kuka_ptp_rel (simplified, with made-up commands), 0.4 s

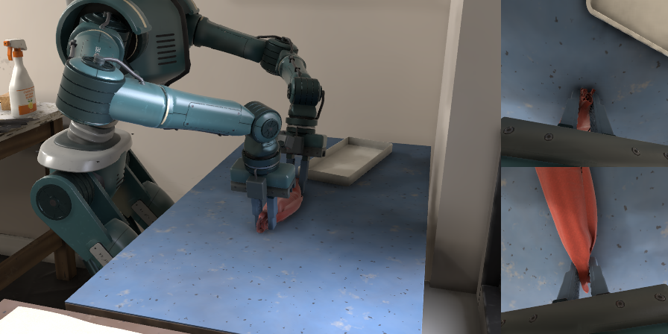R joints 71 74 -91 115 -96 65 -37, 382 -297 14, 4 20 -98, 98 -21 0, 15. L joints 75 3 -92 80 81 -73 -25, 424 -106 14, -5 -22 -97, 98 -19 0, 16. Torso joints 318. Base. Camera 502 -1341 475, -13 94 -32, 99 15 1

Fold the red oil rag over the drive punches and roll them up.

R: PTP_REL {A1 -0.02, A2 -0.07, A3 0.01, A4 -0.03, A5 0.01, A6 -0.01, A7 0.04}
R: GRIP(6.7)
L: PTP_REL {A1 -0.13, A2 0.06, A3 0.09, A4 0.07, A5 0.00, A6 0.12, A7 0.03}
L: GRIP(4.5)
